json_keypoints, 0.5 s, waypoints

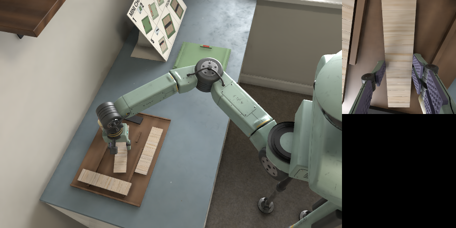R 804 36 33, 9 0 -100, 94 32 8, 47. Base. Camera 383 414 1031, 23 -49 -84, -95 -30 -8
{"arm": {"points": [793.6, 36.3, 152.9, 772.2, 25.0, 30.6, 835.9, 46.5, 36.1]}, "base": [0.0, 0.0, 0.000]}

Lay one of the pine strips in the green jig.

{"arm": {"points": [785.8, 14.4, 181.6, 765.5, 6.5, 59.4, 826.4, 21.5, 64.6]}, "base": [-0.2, 0.1, 0.000]}
